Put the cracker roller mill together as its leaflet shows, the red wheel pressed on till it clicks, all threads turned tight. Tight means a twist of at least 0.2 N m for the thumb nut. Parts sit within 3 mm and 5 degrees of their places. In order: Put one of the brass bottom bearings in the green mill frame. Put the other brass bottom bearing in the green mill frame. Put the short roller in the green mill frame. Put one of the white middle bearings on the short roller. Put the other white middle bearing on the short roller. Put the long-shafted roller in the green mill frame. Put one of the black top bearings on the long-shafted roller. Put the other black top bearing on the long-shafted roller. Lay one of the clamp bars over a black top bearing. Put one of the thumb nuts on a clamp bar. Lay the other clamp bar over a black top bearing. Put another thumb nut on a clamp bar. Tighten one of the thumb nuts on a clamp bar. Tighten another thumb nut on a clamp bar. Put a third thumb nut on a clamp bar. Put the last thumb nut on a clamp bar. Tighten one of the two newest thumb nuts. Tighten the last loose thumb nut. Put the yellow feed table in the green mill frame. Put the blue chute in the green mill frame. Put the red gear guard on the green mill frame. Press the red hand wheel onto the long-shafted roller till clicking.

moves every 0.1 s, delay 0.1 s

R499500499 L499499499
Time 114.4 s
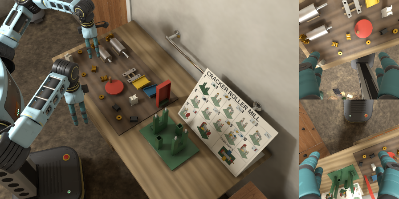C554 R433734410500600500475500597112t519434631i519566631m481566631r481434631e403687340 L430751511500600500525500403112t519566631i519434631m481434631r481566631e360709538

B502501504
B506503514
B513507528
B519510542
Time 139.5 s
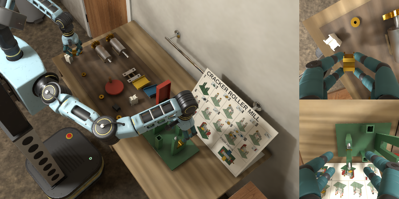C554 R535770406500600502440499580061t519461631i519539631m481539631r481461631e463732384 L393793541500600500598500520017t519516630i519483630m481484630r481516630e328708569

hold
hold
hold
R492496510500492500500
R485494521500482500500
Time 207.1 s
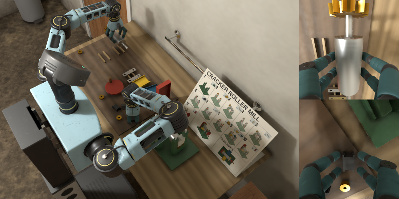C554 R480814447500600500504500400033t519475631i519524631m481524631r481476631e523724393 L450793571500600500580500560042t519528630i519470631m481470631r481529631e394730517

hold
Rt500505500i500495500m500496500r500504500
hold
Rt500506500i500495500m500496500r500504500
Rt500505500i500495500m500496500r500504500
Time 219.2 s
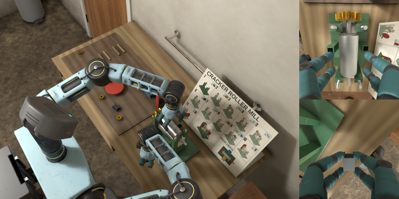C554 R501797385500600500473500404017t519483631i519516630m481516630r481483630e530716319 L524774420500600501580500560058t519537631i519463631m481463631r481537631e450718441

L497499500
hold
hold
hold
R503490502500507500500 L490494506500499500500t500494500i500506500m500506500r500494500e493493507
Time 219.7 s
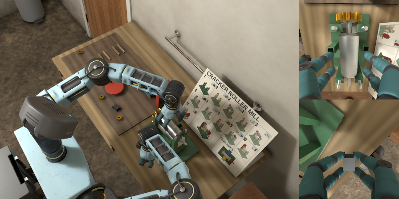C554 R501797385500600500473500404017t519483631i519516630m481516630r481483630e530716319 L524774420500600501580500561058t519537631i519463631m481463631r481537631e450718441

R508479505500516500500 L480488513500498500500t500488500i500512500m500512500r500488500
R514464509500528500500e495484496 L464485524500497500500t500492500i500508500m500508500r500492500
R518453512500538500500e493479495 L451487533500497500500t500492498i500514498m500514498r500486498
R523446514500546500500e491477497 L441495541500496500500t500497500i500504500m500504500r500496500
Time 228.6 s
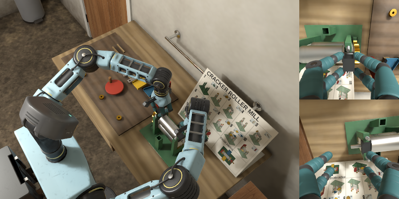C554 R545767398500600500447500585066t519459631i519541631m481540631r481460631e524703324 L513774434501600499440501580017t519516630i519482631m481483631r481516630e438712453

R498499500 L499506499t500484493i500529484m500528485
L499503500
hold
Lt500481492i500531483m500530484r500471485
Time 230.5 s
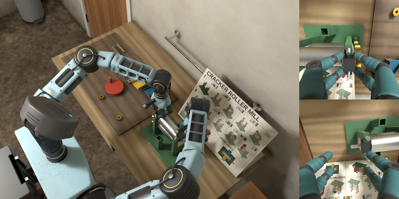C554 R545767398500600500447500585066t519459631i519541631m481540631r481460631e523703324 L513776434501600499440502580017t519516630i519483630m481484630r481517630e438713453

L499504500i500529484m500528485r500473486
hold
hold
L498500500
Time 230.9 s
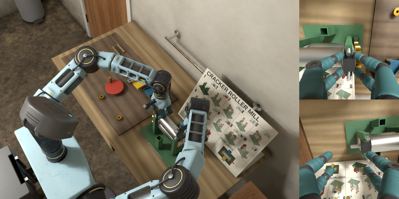C554 R544767398500600500447500585066t519459631i519541631m481540631r481460631e523703324 L513777434501600499440502580017t519516630i519483630m481484630r481517630e438714453

hold
hold
hold
L499499499
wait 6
L498499499
hold
hold
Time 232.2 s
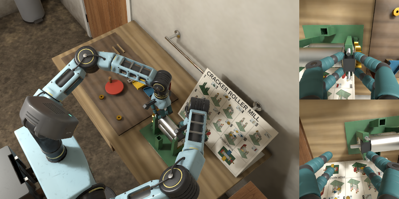C554 R545767398500600500447500585066t519459631i519541631m481540631r481460631e523703324 L513777434501600499440502580017t519516630i519483630m481484630r481517630e438714453

Lt500486494i500523489m500522489r500478490
Lt500495498i500508497m500508497r500492497
Lt500501500i500499500m500499500r500501500
Lt500503500i500497500m500497500r500503500
Lt500505500i500495500m500495500r500505500
L499499499t500508500i500493500m500493500r500508500
L499499499r500509500
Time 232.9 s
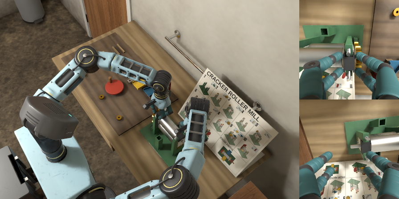C554 R544767398500600500447500585066t519459631i519541631m481540631r481460631e523703324 L513777434501600499440502580026t519521631i519479630m481479630r481521630e438714453

Lr500508501
Lr500503501
Lm500499501r500500501
L499498500
L498491500
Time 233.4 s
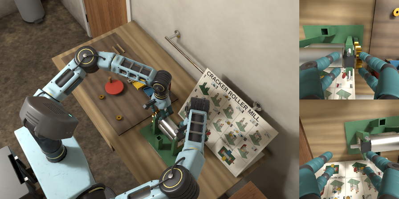C554 R544767398500600500447500585066t519459631i519541631m481540631r481460631e523703324 L513777434501600499440501580036t519526631i519474631m481474631r481528631e438714453

L499483499r500499500
L499477499r500499500
L499477499
L499484500r500499500
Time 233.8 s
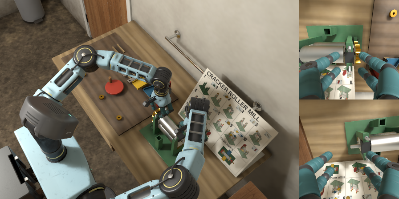C554 R544767398500600500447500585066t519459631i519541631m481540631r481460631e523703324 L513771433501600499440502580036t519526631i519474631m481474631r481527631e438712453

hold
hold
hold
hold
B502505501
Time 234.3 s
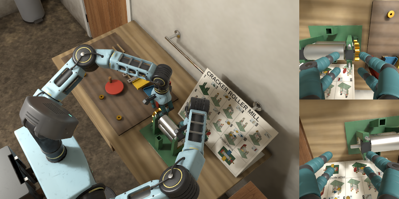C554 R544767398500600500447500585066t519459631i519541631m481540631r481460631e523703324 L513768434501600499440502580036t519526631i519474631m481474631r481526631e438710452

B505514504
B508524507
B511533510
B514542513
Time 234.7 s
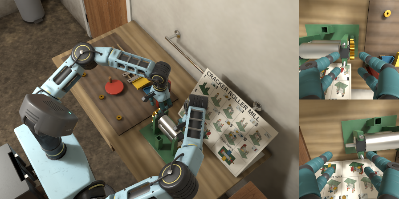C554 R543767404500600501447499584066t519459631i519541631m481540631r481460631e522703331 L511768439501600499439501579036t519526631i519474631m481474631r481526631e435711458

B517549515
B519555516
B520560517
B521563519
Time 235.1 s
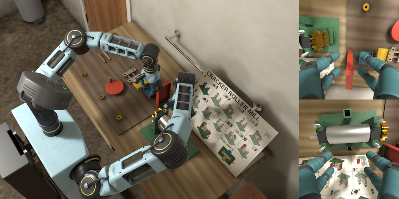C554 R533767431500600500443500582066t519459631i519541631m481540631r481460631e516703357 L499768465501600499436501577036t519526631i519474631m481474631r481526631e423711479

L497499500 B521564519
B521564519
B521563519
B520559518
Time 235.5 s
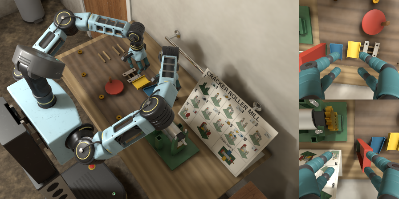C554 R518767465500600500438500579066t519459631i519541631m481540631r481460631e506703389 L483768497501600499432502573036t519526631i519474631m481474631r481526631e406710507

B518554516
B516548514
B514540512
B511531509
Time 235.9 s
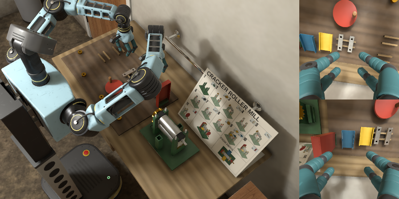C554 R504767495500600500435500576066t519459631i519541631m481540631r481460631e496703418 L467768524501600499428502569036t519526631i519474631m481474631r481526631e390710530

B507522507
B504513504
hold
hold
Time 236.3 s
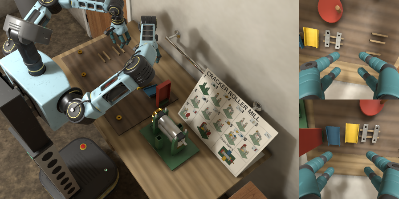C554 R498767507500600500433500574066t519459631i519541631m481540631r481460631e491703430 L460768536501600499426502568036t519526631i519474631m481474631r481526631e383710540

hold
hold
hold
hold
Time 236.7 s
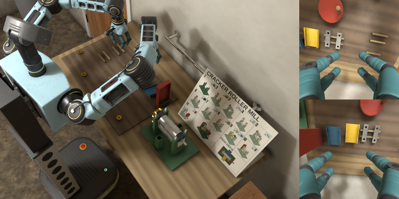C554 R498767506500600500433500574066t519459631i519541631m481540631r481460631e491703430 L461768535501600499427501568036t519526631i519474631m481474631r481526631e383710540

hold
hold
R493497503500492500500t500495500i500504500m500505500r500495500 L491497496499508499500
R486496508500483500500t500486500i500513500m500514500r500486500 L482495494498517498500
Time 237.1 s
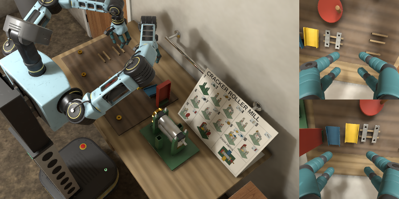C554 R498767506500600500433500574066t519459631i519541631m481540631r481460631e491703430 L460768535501600499426502568036t519526631i519474631m481474631r481526631e383710540

R477495515500471500500 L469493491496529496500
R470496520500462500500 L459493488495538495500
R466504523500457500500 L450496485494547493500
R465515524500456500500 L446500483495553492500
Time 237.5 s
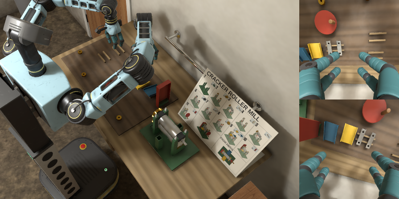C554 R491766511500600500413500550090t519446631i519553631m481552631r481447631e489704434 L452766532505600494451507587036t519526631i519474631m481474631r481526631e373710545

R467531522501457500500 L444507481495556490500
R469544521501459500500m500501500 L445516481496555489500
R470556520501461500500 L449528483496551488500
R471563520501462500500 L453540484497546488500
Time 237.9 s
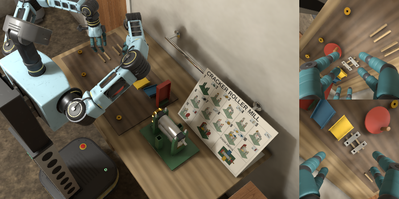C554 R479775519500600499400500497092t519446631i519554631m481554631r481446631e486710443 L432769525510598485517514598036t519526631i519474631m481474631r481526631e353717552

R473564518501464500500 L458552486498541489500e458530502
R476559516501468500500 L462561487499536489500e461529499
R481548511501475500500 L466563487499532490500
R487536507501483500500 L470558488499528491500
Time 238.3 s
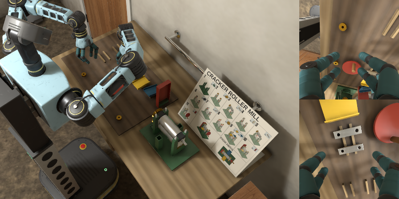C554 R469798526500600499412499453092t519446631i519554631m481554631r481446631e482722453 L417786520515596476566509575036t519526631i519474631m481474631r481526631e336728553

R493521503501491500500 L476547490500522492500
L482534492500516494500
L490519495
L495507497500504499500
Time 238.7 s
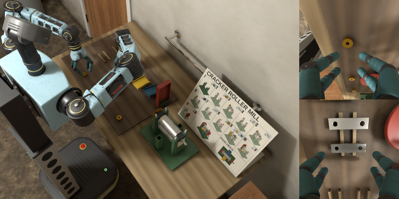C554 R465807528500600499420499440092t519446631i519554631m481554631r481446631e480728457 L408805516517594470586501552036t519526631i519474631m481474631r481526631e327736551

L499501499
hold
hold
hold
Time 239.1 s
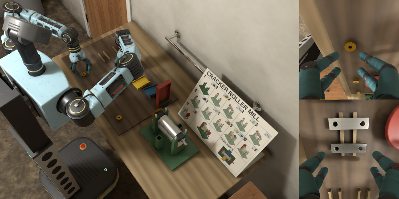C554 R466807528500600500420500440092t519446631i519554631m481554631r481446631e480728457 L407807515517594470588500548036t519526631i519474631m481474631r481526631e326737550

hold
R501499498
L501500499
hold
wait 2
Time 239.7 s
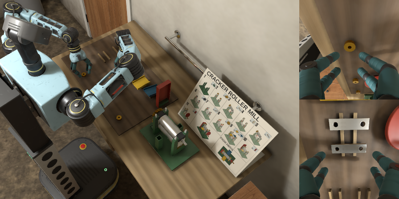C554 R466807528500600500420500440092t519446631i519554631m481554631r481446631e480728457 L407807516516594470587500548036t519526631i519474631m481474631r481526631e326737550

R501509497 L499500498501507500500
R501517496501499500500 L499501498501515500500
R501521496 L498502498500522500500
R501517497 L498503498500524500500
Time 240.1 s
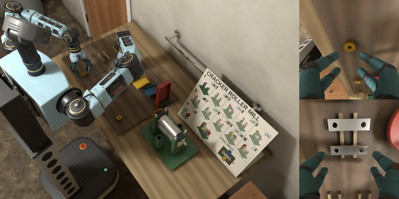C554 R466810528500600500420500440092t519446631i519554631m481554631r481446631e480729457 L407807515514594469591500542036t519526631i519474631m481474631r481526631e327737551

R500511498 L498508498500519500500
L499513498500512500500
L499516499500506500500
L499515499e508503501
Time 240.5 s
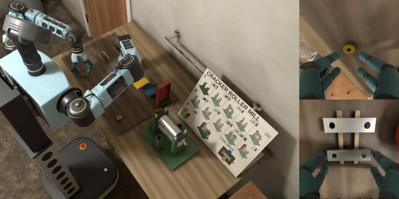C554 R466815527500600500420500440092t519446631i519554631m481554631r481446631e480732457 L406810515506594466598500518036t519526631i519474631m481474631r481526631e331738552

L500510499
L500504498
hold
hold
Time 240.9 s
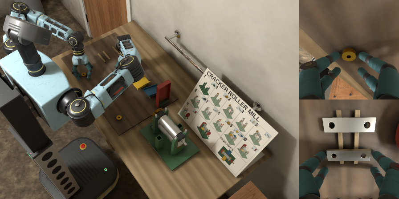C554 R466815527500600500420500440092t519446631i519554631m481554631r481446631e480732457 L406814515505594466599500516036t519526631i519474631m481474631r481526631e333739552

L500500499
Rt500509500i500492500
Rt500510500i500490500
hold
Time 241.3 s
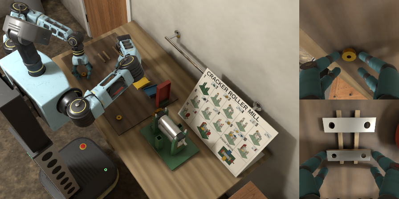C554 R466815527500600500420500440084t519450631i519551631m481554631r481446631e480732457 L406814515506594466599500516036t519526631i519474631m481474631r481526631e333739552

Rt500505500 Lt500500501
Rt500507500i500492500
Rt500509500i500489500
Rt500511500i500486500
Rt500512500i500482500
Rt500512500i500481500 Lt499500500
Rt500513500
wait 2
R500488499t500501500i500496500 Lt500489500i500511501m500511500r500488500
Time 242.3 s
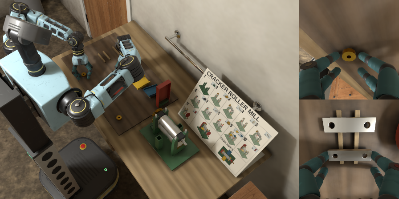C554 R466815527500600500420500440076t519455631i519548631m481554631r481446631e480732457 L406814515506594466599500516036t518526631i519474631m481474631r481526631e333739552

R500476499 Lt501489500
R500469499t500502500e500482498 Lt501497499i500502500m500503499r500498499
R500470498t500504501 Lt501496498i500506497m500507497r500494497
R500479498t500506501 Lt500493497i500511496m500511496r500490496
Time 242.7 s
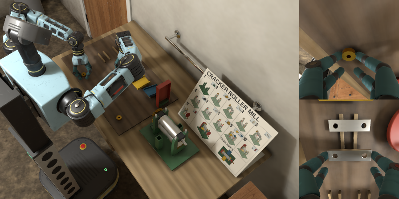C554 R466807528500600501420500440079t519454631i519549631m481554631r481446631e481728456 L406814515506594466599500516024t519520631i519480631m481482631r481518631e333739552

Rt500507501 Lt500490497i500514495m500514495r500487495
hold
L500497499t500493498i500509497m500501500r500498500
L500488499t500495499i500507498m500496502r500503502
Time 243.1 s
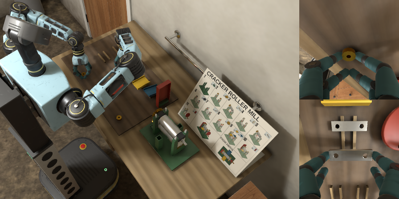C554 R466804527500600501420500440078t519456632i519550630m481554631r481446631e481725455 L406814515506594466599500516021t519518630i519481630m481494627r481507627e333739552

L500477499t500496499i500506498m500495502r500505502
L500463498
L500455498m500499501r500501501
L500456498t500494499i501509498m500501500r500498500
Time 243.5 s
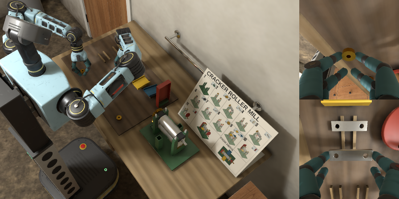C554 R466804527500600500420500440078t519456632i519550630m481554631r481446631e481725455 L406805515506594466599500516022t519518631i519480631m481489629r481512629e331737552

L500465498t500493498i501510497m500503499r500496499
L500479499i501512496m500504498r500496498
Lt500492497i501513496m500505498r500495498
Lt500493498i501512496m500502499r500498499
